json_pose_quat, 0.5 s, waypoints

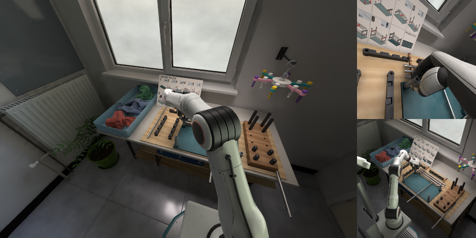R 685 339 109, 2 -2 -100, 85 -53 2, 10, tips 21 51 176, 33 82 177, 8 81 177, -14 61 80, -31 59 72. Base. Camera 21 182 731, 70 21 -68, 29 -96 0
{"arm": {"position": [0.685, 0.339, 0.109], "rotation": [0.011, 0.875, 0.483, 0.004], "gripper": 0.010, "thumb": [0.021, 0.051, 0.176], "index": [0.033, 0.082, 0.177], "middle": [0.008, 0.081, 0.177], "ring": [-0.014, 0.061, 0.080], "little": [-0.031, 0.059, 0.072]}, "base": [0.000, 0.000, 0.000]}

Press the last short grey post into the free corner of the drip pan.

{"arm": {"position": [0.683, 0.338, 0.095], "rotation": [0.011, 0.876, 0.483, 0.002], "gripper": 0.000, "thumb": [0.024, 0.080, 0.165], "index": [0.031, 0.069, 0.173], "middle": [0.008, 0.068, 0.172], "ring": [-0.014, 0.062, 0.080], "little": [-0.030, 0.059, 0.073]}}
